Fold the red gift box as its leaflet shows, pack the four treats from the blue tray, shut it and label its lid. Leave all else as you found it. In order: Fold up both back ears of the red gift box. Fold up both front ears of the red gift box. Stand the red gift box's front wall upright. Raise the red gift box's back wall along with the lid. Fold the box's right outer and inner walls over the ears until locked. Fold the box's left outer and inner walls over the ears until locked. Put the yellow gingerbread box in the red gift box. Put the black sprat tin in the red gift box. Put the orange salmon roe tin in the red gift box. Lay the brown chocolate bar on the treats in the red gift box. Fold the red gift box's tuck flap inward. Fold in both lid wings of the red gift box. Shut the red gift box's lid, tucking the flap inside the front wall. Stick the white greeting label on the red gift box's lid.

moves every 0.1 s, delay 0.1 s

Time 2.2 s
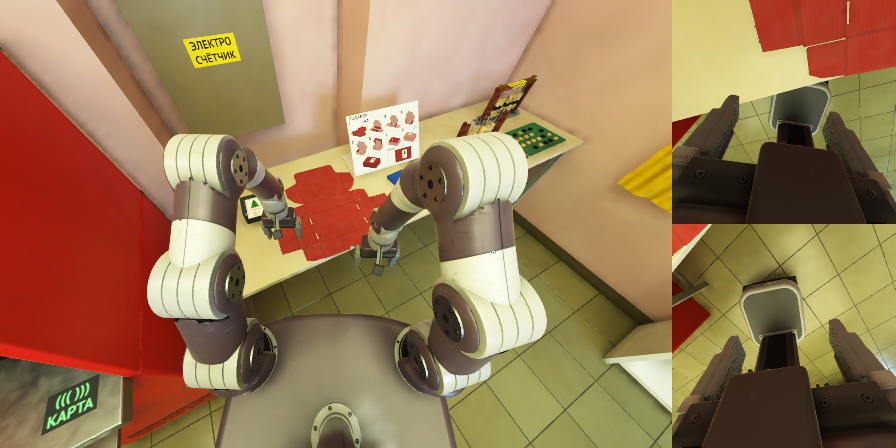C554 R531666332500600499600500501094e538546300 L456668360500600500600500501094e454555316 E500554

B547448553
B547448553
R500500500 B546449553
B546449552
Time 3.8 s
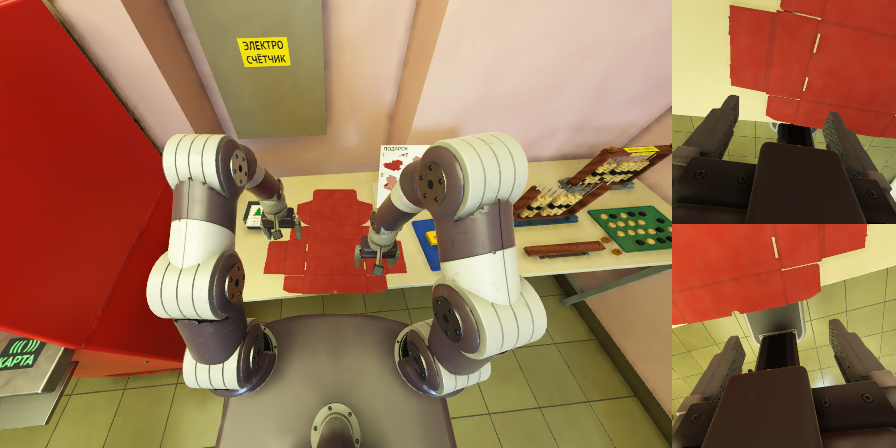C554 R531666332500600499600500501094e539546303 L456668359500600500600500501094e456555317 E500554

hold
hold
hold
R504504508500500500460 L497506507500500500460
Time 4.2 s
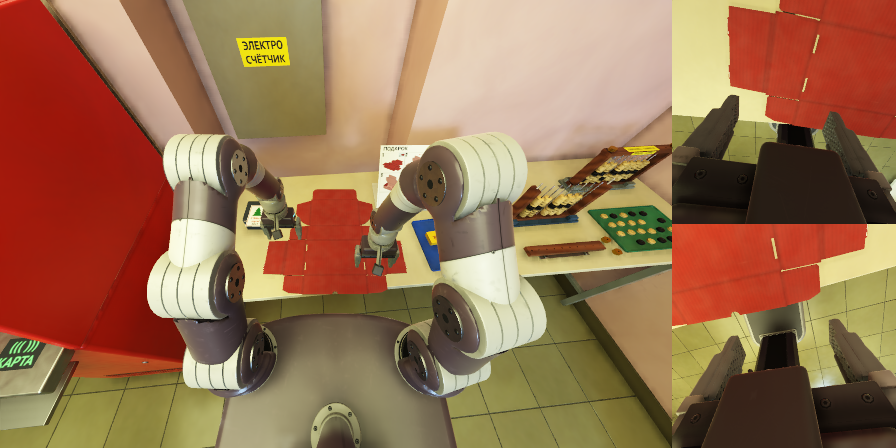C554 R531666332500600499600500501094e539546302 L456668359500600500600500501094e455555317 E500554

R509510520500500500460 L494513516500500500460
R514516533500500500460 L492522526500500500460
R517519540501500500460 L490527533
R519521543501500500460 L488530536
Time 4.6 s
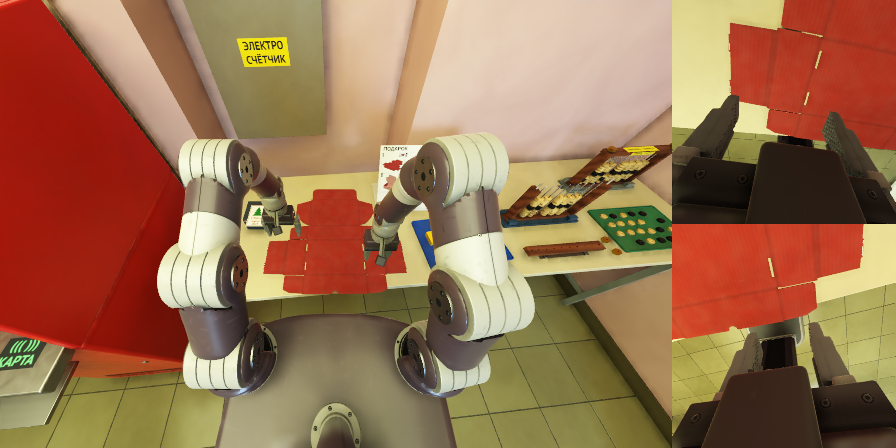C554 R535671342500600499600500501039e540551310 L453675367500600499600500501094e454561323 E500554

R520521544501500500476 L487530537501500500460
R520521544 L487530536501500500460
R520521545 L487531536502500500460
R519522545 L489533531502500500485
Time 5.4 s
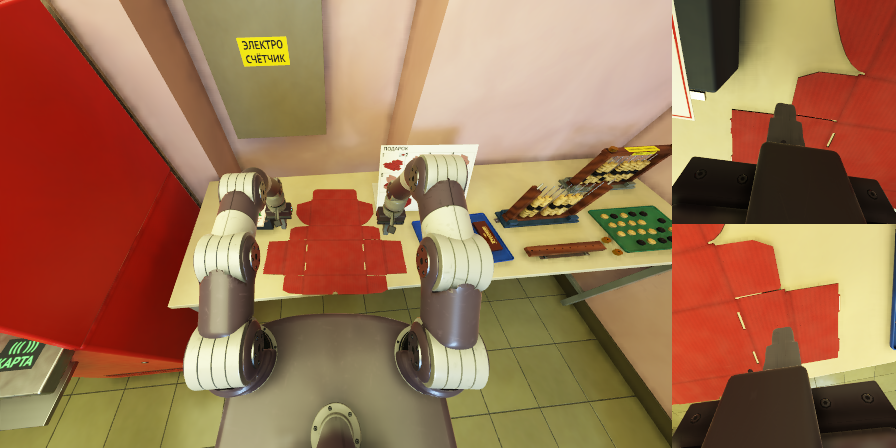C554 R551690379500600499600500501000e550577333 L445701391501600499600499501000e449594340 E500554

R514528532
R509526520
R504521508
R501512502 L500499499
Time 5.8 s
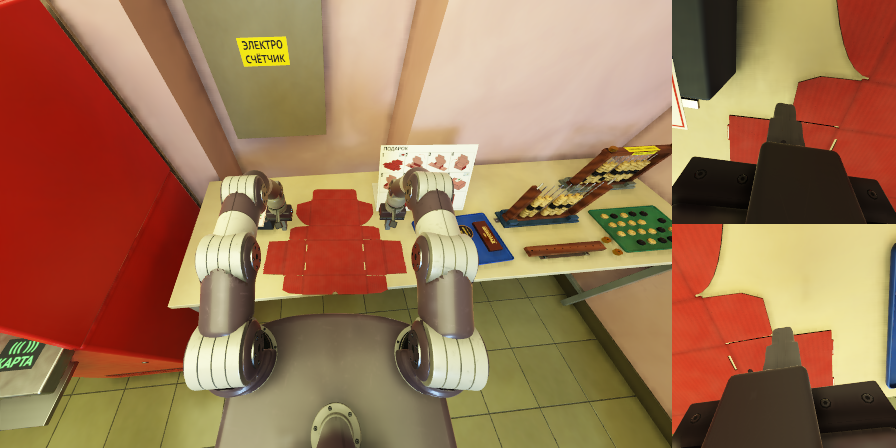C554 R555701390500600499600500501000e553593341 L444703391500600500600500501000e448597341 E500554

hold
hold
hold
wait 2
R500498498 L500498498
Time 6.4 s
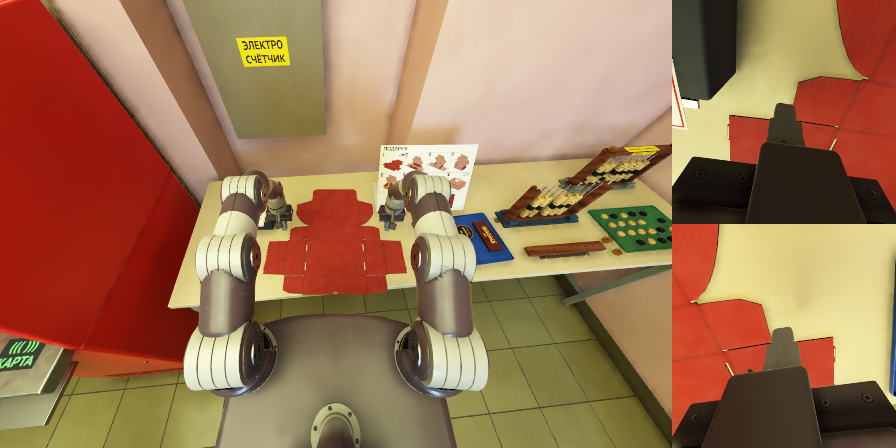C554 R556704391500600500600500501000e553596341 L444703391500600500600500501000e449597341 E500554

hold
hold
hold
hold
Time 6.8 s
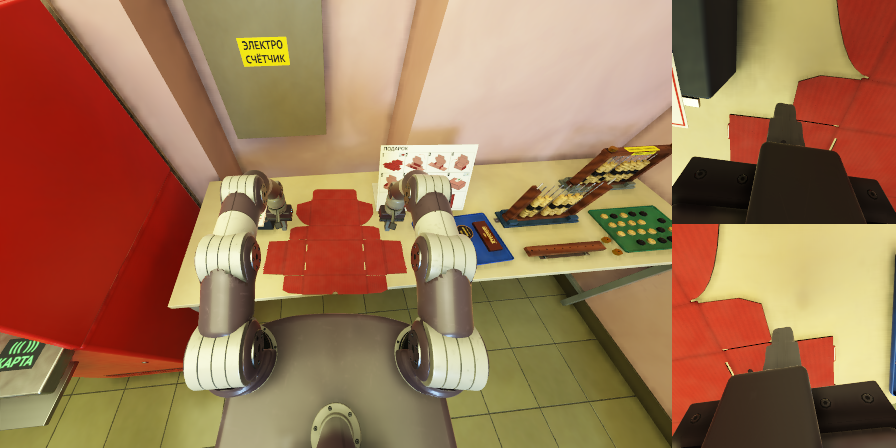C554 R556703391500600500600500501000e553596341 L444703391500600500600500501000e449597341 E500554

R499508499 L499508498
R498517499 L498518498
R497523500500499500500 L498523497499500501500
R497522500 L498522498
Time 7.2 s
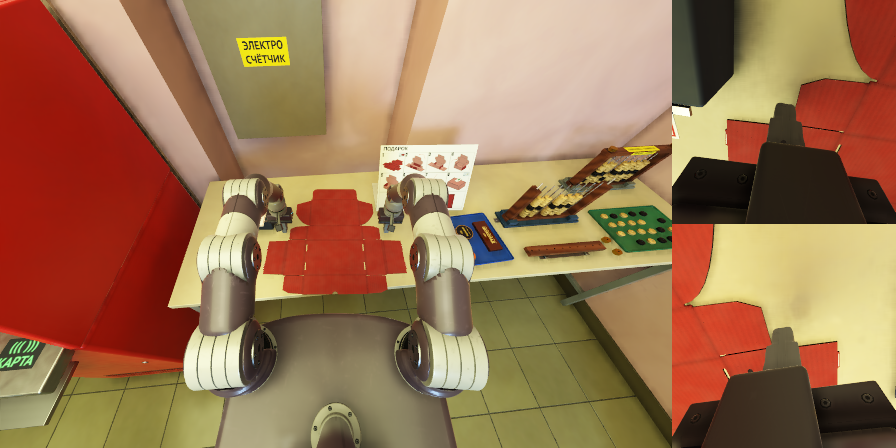C554 R555708391500600500600500501000e553599342 L444708391500600500600500501000e448600341 E500554

R497518499 L500518498
R498513499 L501513498
R499506499 L501506499
hold
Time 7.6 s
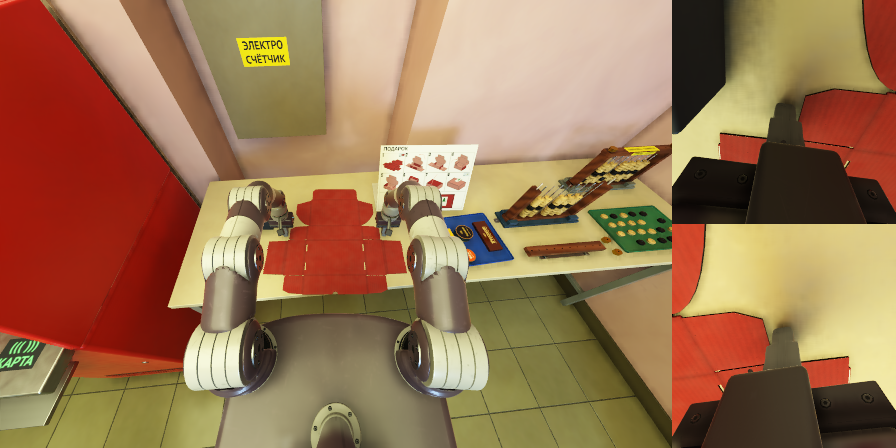C554 R554715392500600500600500501000e552606344 L444714391499600500600501501000e448607343 E500554

hold
R499503499 L502502498
R497501499 L503501498
R494501499 L506501498
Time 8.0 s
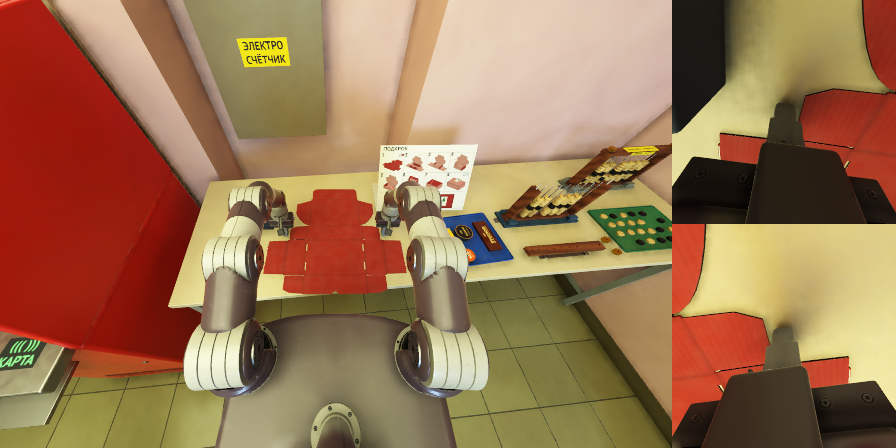C554 R554714392500600500600500501000e552607344 L444714391499600500600501501000e448607343 E500554

R492501499 L509501498
R493500498 L508501498
R495499498 L505500498
R496496499 L503496498
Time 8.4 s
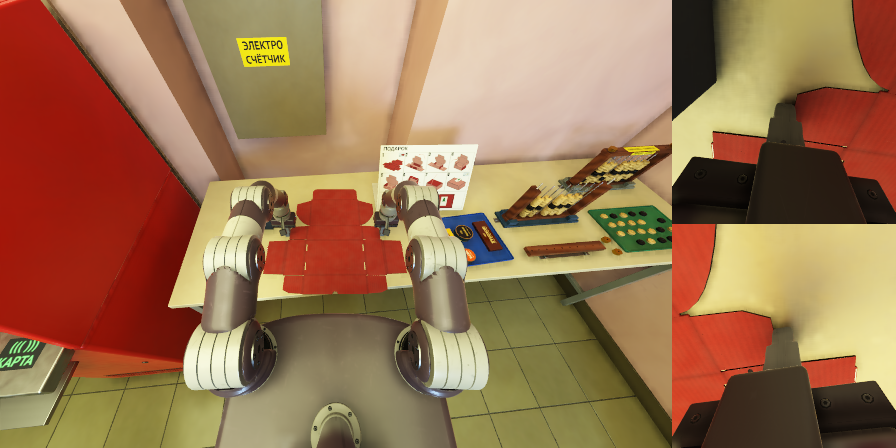C554 R552714391501600500600499501000e551606343 L446714391499600500600501501000e450606343 E500554

R496491499500500501500 L504491498500500499500
R495483499500500502500 L506483499500500498500
R492478498500500503500 L508478499500500497500
R488475498500500505500 L511476498500500495500
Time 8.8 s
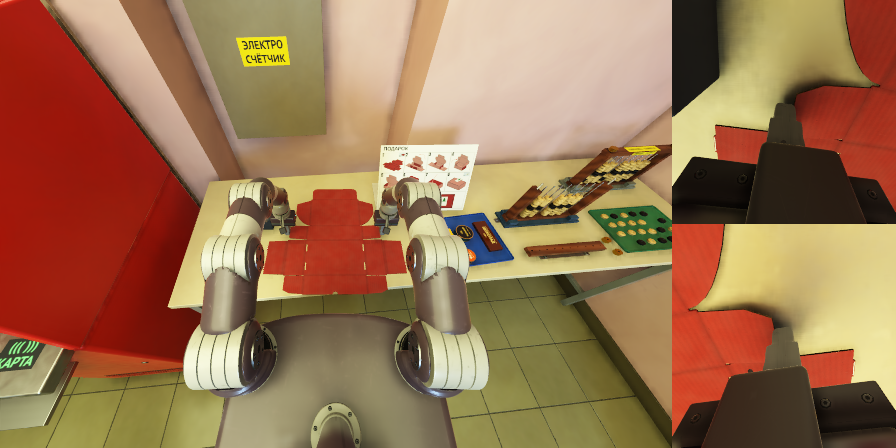C554 R551710391500600500600500501000e551603342 L447710390500600500600500501000e450603342 E500554

R488479498500500506500 L512479498500500494500
R498496498500500506500 L502497498500500494500
R510516499500500505500 L490517498499500495500
R513527499499500505500 L488528499499500495500
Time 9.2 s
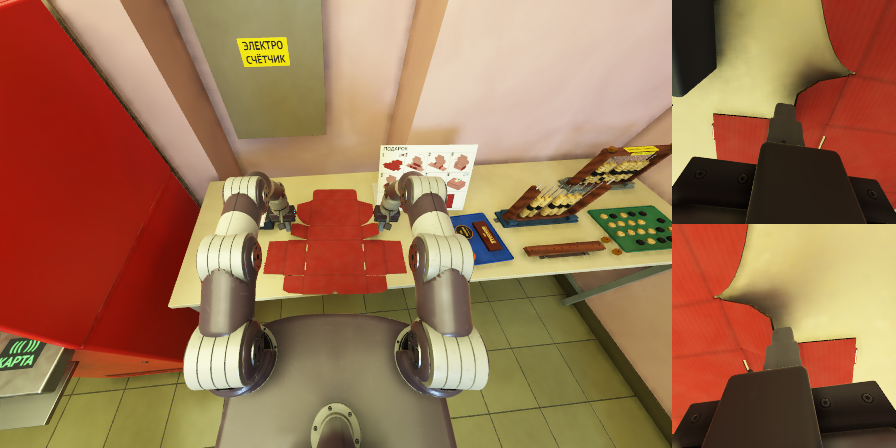C554 R550705391493600500600507501000e551597342 L448705391506600500600494501000e449598342 E500554

R508527500500500505500 L492526499500500495500
R501516499501500504500 L499515499501500496500
R495504498501500504500 L505504498501500496500
R493496498500500505500 L508497498500500495500
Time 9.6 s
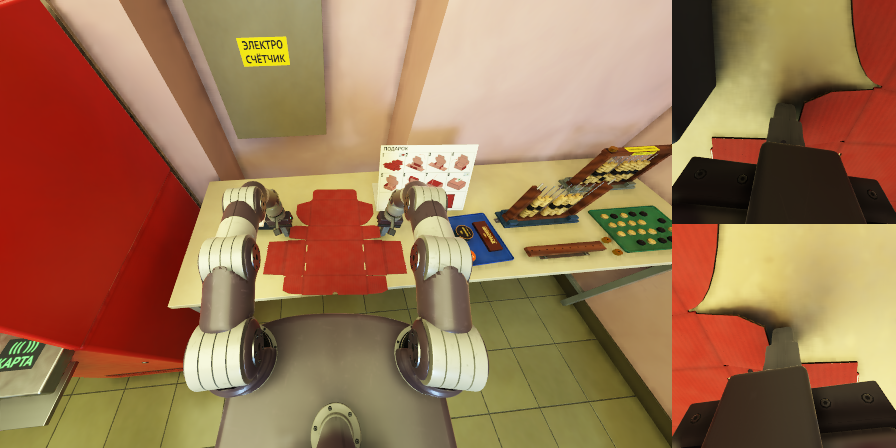C554 R552714391487599500599513501000e556607343 L446714391512599500599488501000e445607342 E500554

R492490499500500507500 L509491499500500492500
R488482499500500512500 L512482500500500488500
R481477499500500515500 L519476499500500486500
R473475498500500513500 L528474498500500487500
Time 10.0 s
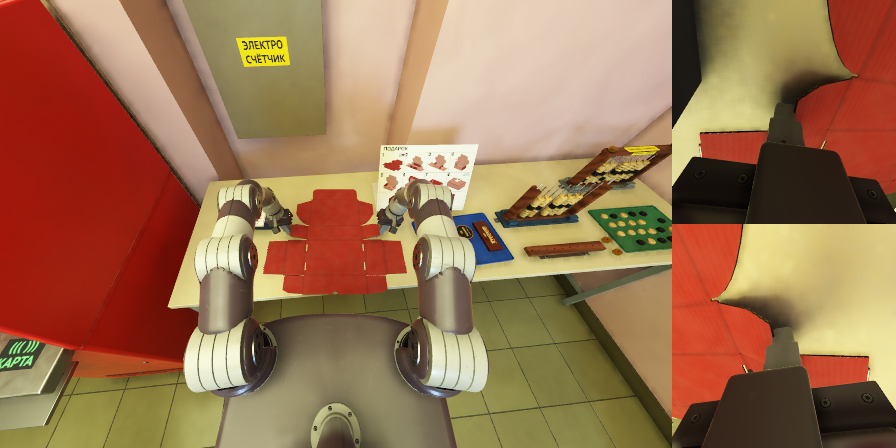C554 R548709391474597500597526501000e557604342 L449709391525597500597475501000e443605341 E500554

R466477498499499510500 L534478498500500490500
R464481500500500506500 L536481500500500494500
R462486499500500503500 L538486499
R461496498 L539496499
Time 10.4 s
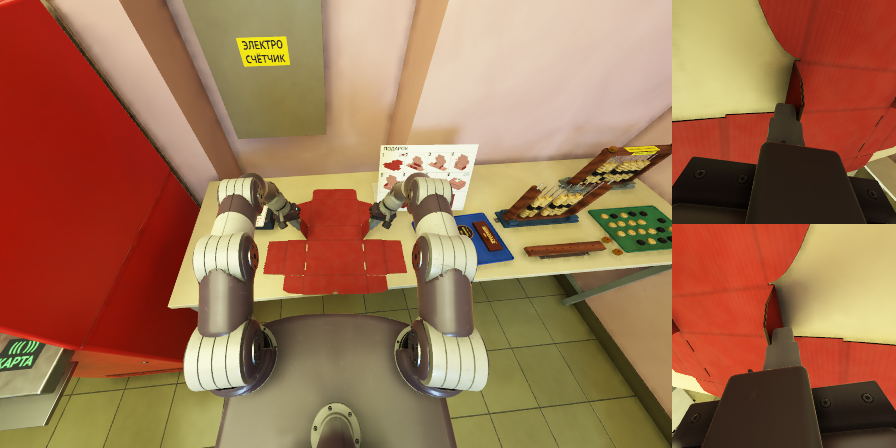C554 R535701391463593500593537501000e555599341 L463700391536593500593464501000e446599340 E500554

R462506498 L538506498500500499500
R467518498 L533518499
R473524499 L527525499
R481524499 L518525499
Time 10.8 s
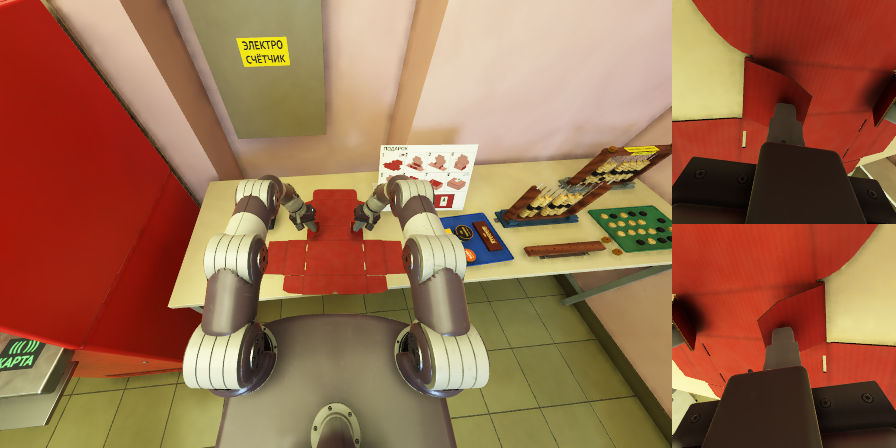C554 R520705391463593499593537501000e545600342 L478705391537593500593463501000e455601341 E500554

R489518499 L510518499
R500500499 L500500499
R510483498 L491483498
R523473495500500500500 L477474495500500500500
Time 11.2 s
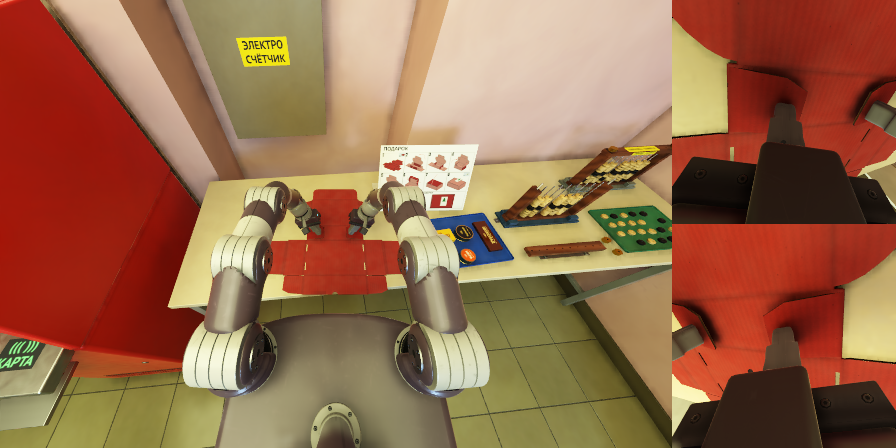C554 R517709390463593499593537501000e542607342 L481709391537593500593463501000e458607342 E500554

R534473490499499499500 L466473489499501501500
R541481480497499497500 L459480479497501503500
R542491469496499495500 L458490469496501505500
R536498458495499492500 L464498458495501508500
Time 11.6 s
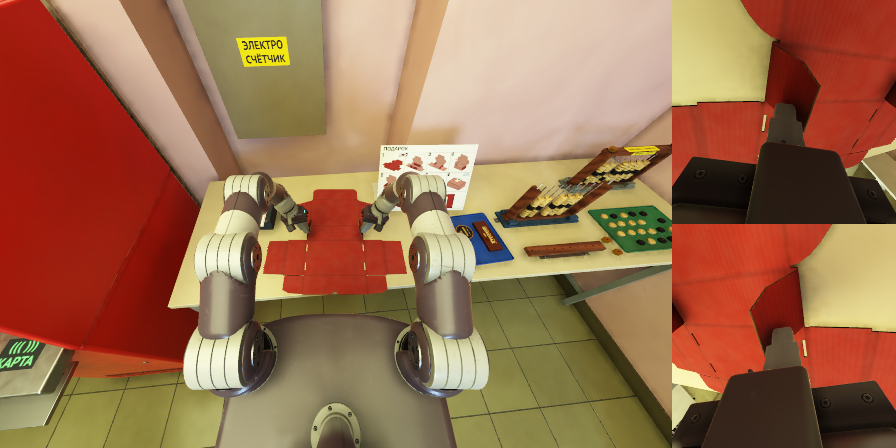C554 R531701385465594497594535501000e550595341 L467700385535594498594465501000e451596340 E500554

R529501450494498490500 L471500450494502510500
R524502447494498489500 L477501447494502511500
R522502446494499489500 L478501446494501511500
R522502446494499488500 L479501445494501512500
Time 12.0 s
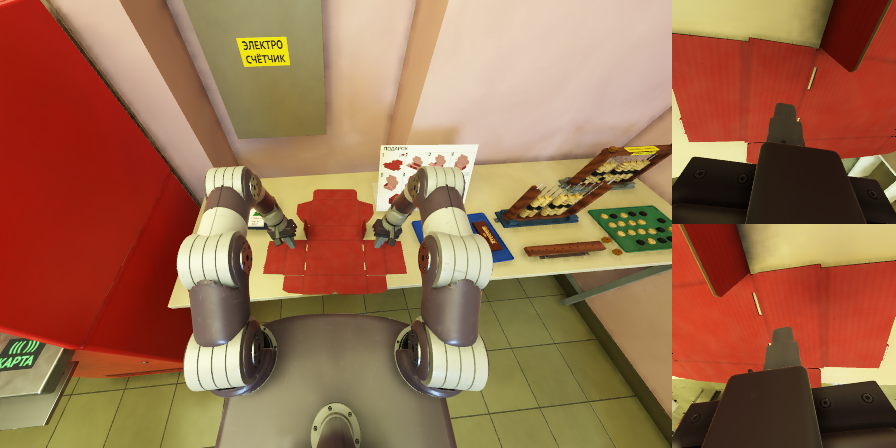C554 R543701366478597490597523501000e554586337 L456701365522597491598478502000e447586336 E500554

R521502446494499488500 L479501445494501512500
R520502447494499489500 L480502447494501511500
R519502451495499490500 L481501452494501510500
R515501461496499492500 L485501462495501508500
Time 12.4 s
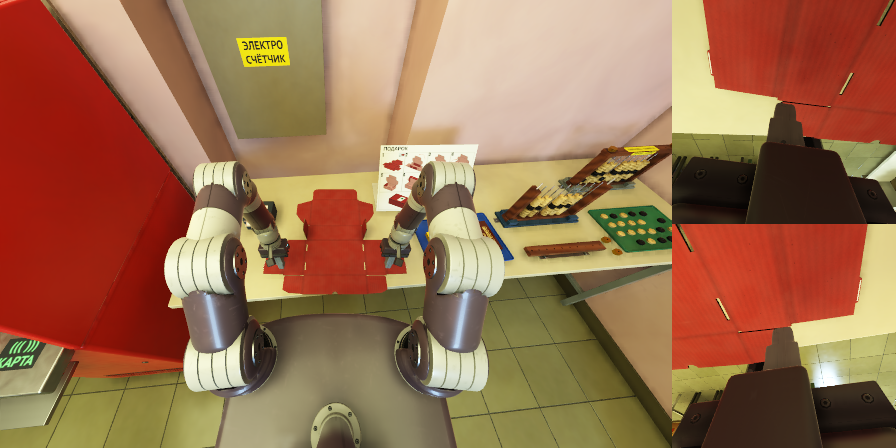C554 R552702344493598483600508501000e554580333 L448701344507598483600493502000e446579331 E500554

R511500473497499494500 L489500472497501506500
R506500486e500499503 L494500485e500499497
R502500494 L498499494
hold
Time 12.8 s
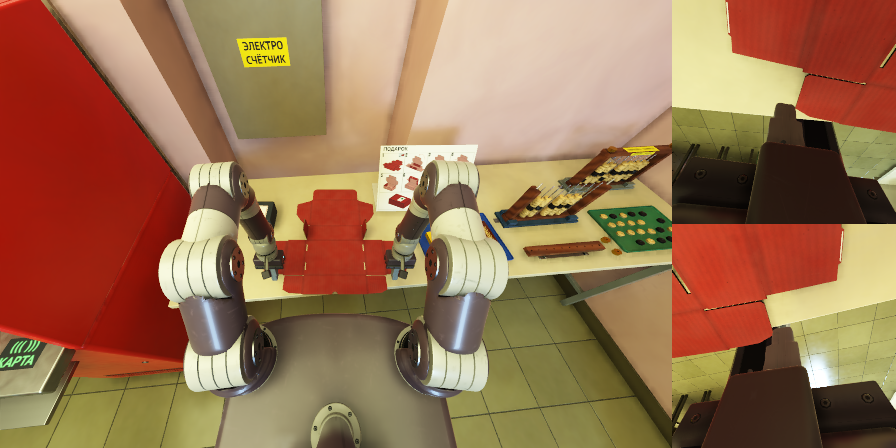C554 R556703335499598480600501501000e555578331 L444702335501598480600500501000e446579330 E500554

hold
R500508498499500499500e500500499 L500509499e500509509
R500518497e499518508 L501519498500500501500e499508508
R499524498 L501525498e501524511
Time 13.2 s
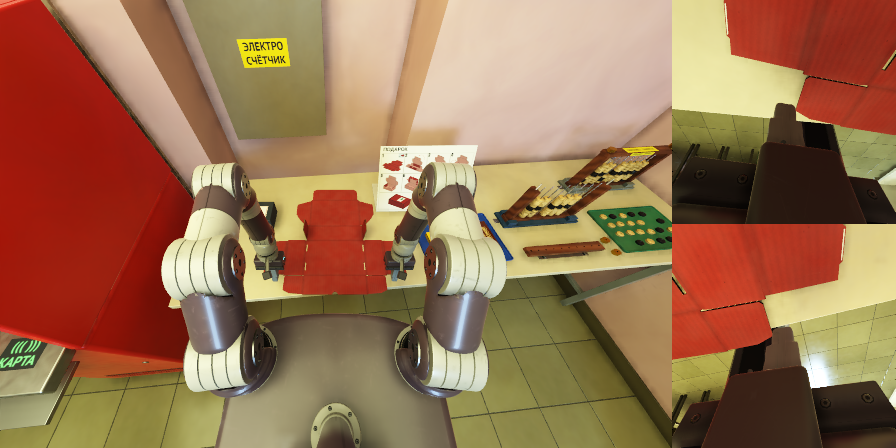C554 R556705335500598479600500502000e554580332 L444705334500598479600500501000e446580331 E500554

R499523498500501500500 L502524499
R499518498 L502519499
R499513498 L502513499500500500500
R499507499 L501507498
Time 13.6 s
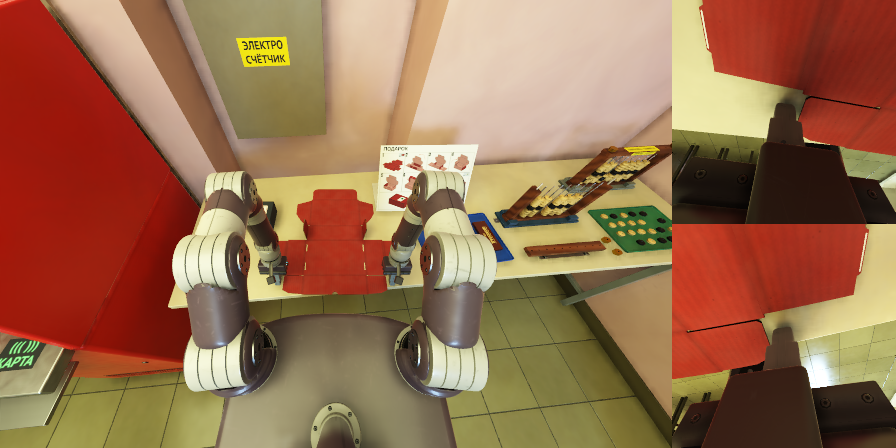C554 R555714334500598478600500501000e554588335 L445713334500598479600501501000e446588334 E500554

hold
hold
R498503499499500500500 L502503498
R496502499 L504502499
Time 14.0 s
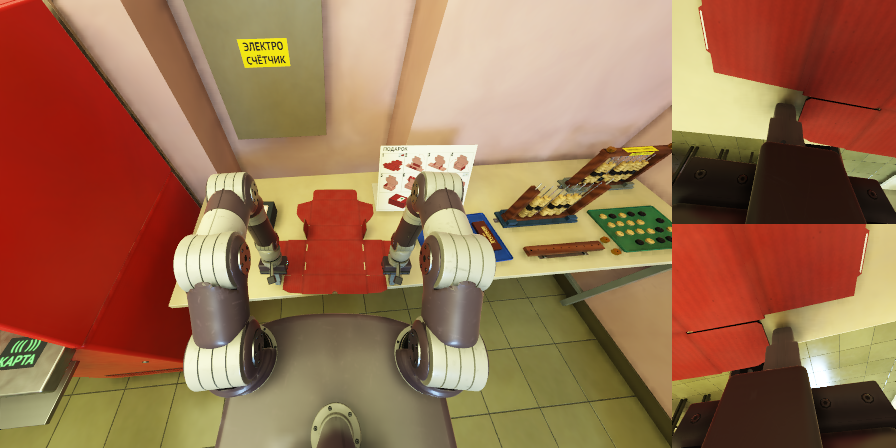C554 R555714335501598479600500500000e554589337 L445714335499598479600501501000e447589336 E500554

R493501499 L507502499
R490501498 L510502498
R491501498 L510501498
R495500498 L508500497
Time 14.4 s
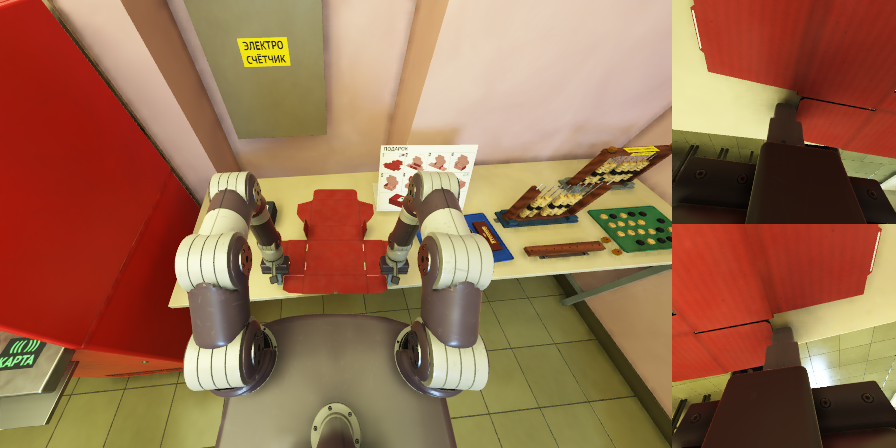C554 R553713335502598479600499500000e552588336 L447713335499598479600502501000e449588335 E500554

R497496498 L506496498
R496490498 L505491498
R494483498500500502500 L506483498500501497500
R491479498500499504500 L509479498500501496500
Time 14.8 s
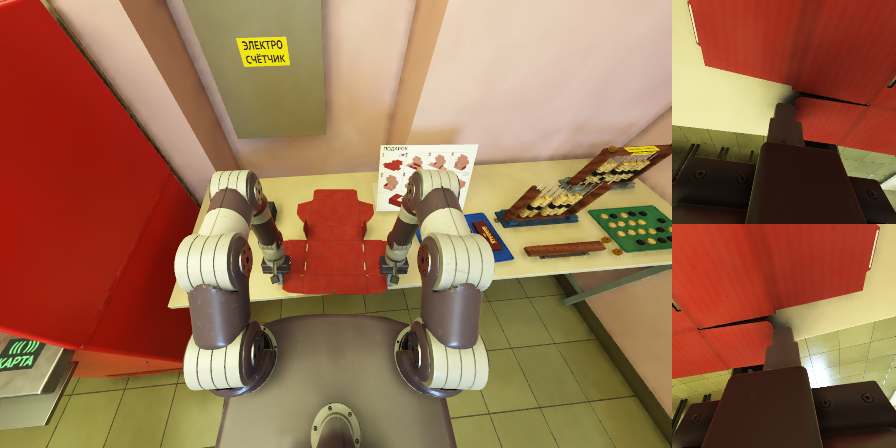C554 R552711334502598478600498500000e551587335 L447711334498598479600502501000e449587334 E500554

R488477498500499505500 L512477498500500495500
R488480499500500506500 L513480498500500494500
R499498499500500506500 L501498498500500493500
R512517499500500506500 L488517498499500493500
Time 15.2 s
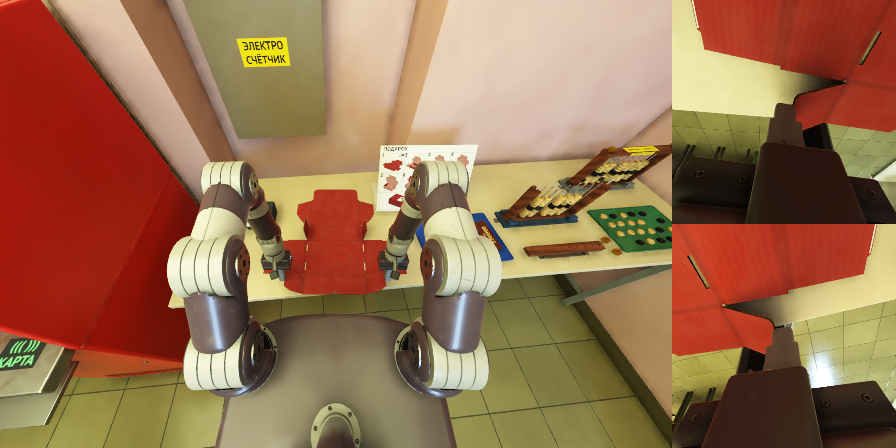C554 R549703335497598479600503500000e550579333 L451703335504598480600497501000e450579331 E500554

R514527499500500506500 L486527499499500494500
R509525500500500506500 L492525500500500495500
R501516498500500504500 L500516499501500496500
R495505498500500503500 L505505498501500497500
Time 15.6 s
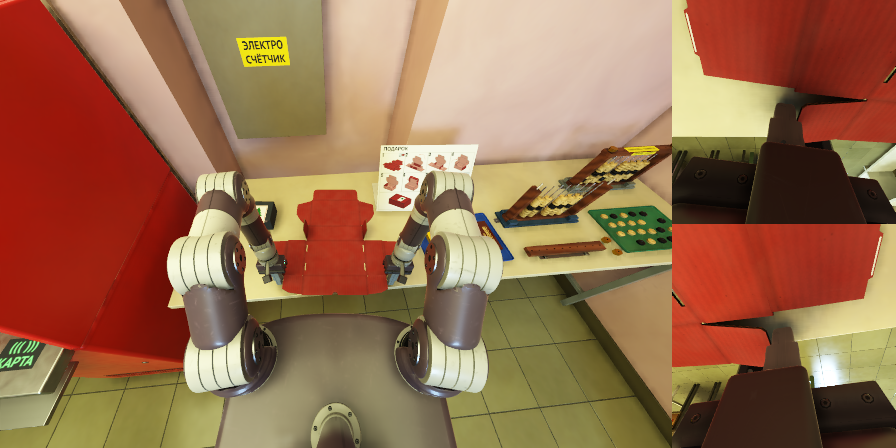C554 R553713334489597478599512500000e558587334 L446713334512597478599488501000e443588333 E500554

R493496498500500505500 L507496498500500495500
R492490500500500507500 L508490499500500493500
R489482501501500511500 L512483500500500489500
R482478499500500514500 L518478499500500486500
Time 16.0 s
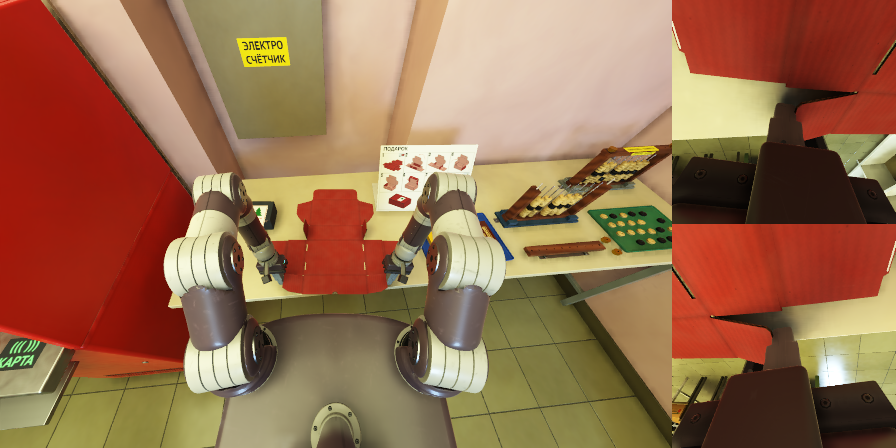C554 R551711334481596478598519500000e559588334 L449711334519596479598481501000e441588332 E500554

R473477499500500514500 L527476499500500486500
R466479499500500511500 L535479499500500489500
R463482500500500507500 L537482500500500493500
R462488499 L538488499
